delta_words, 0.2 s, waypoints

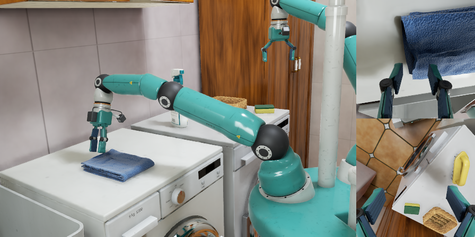R 395 170 1439, 0 100 0, -100 0 -4, 96. L -309 414 1187, -15 93 -34, 71 -14 -69, 43. Camera 469, -1 26 97, 100 5 0

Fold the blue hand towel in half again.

R right 0 ccw 1 L left 1 away 2 tipnear 8 cw 4 tipleft 2 open 1
